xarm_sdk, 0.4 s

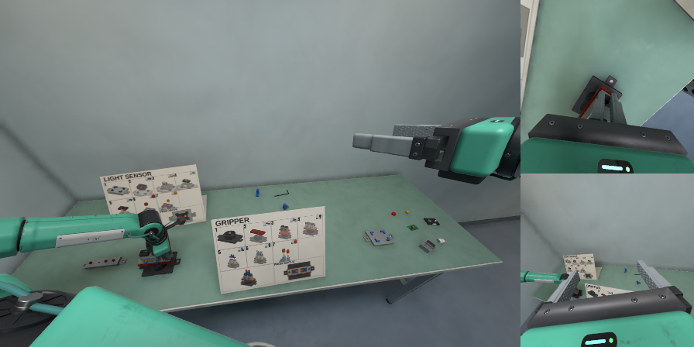R 436 -102 1507, 64 70 -32, 71 -69 -11, 110. L 363 470 935, -1 1 -100, -70 -72 0, 11. Base. Head 15 40. Camera 137 24 1639, 74 20 -64, 26 -96 0
right.set_servo_cartesian([436.5, -102.3, 1506.6, -161.3, -70.4, 28.1])
right.set_gripper_position(850)
left.set_servo_cartesian([363.0, 470.2, 934.9, -179.8, 0.6, -44.2])
left.set_gripper_position(83)
base.move(0.0, 0.0, 0.0)
head.move(15.3, 39.5)

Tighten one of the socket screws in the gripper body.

right.set_servo_cartesian([436.4, -102.4, 1506.6, -161.2, -70.5, 28.1])
left.set_servo_cartesian([357.9, 468.3, 934.8, -180.5, 0.9, -91.8])
left.set_gripper_position(0)
